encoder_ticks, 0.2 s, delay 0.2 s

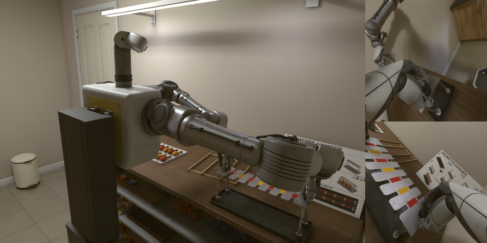R joints -31 86 15 110 94 -41 -17, 449 -606 176, 0 0 -100, 93 37 0, 35, tips 14 25 134, 26 76 135, 6 76 136, -11 44 71. L joints 91 14 -89 98 105 -40 -29, 441 -231 176, 1 1 -100, 51 86 1, 35, tips 14 -25 134, 26 -76 136, 7 -76 135, -11 -43 71. Torso joints 873. Base. Camera -482 -765 691, 73 63 -27, 66 -75 2
1699,3032,2219,3299,3121,1585,1858,35,14,25,134,26,76,135,6,76,136,-11,44,71,3086,2208,1034,3158,3243,1593,1715,35,14,-25,134,26,-76,136,7,-76,135,-11,-43,71,873,0,0,2048

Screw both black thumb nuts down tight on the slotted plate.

1690,3029,2228,3300,3123,1583,1855,35,14,25,134,26,77,135,6,76,136,-11,44,70,3076,2198,1046,3135,3257,1581,1694,36,15,-25,134,26,-76,136,7,-75,135,-11,-43,71,873,0,0,2048
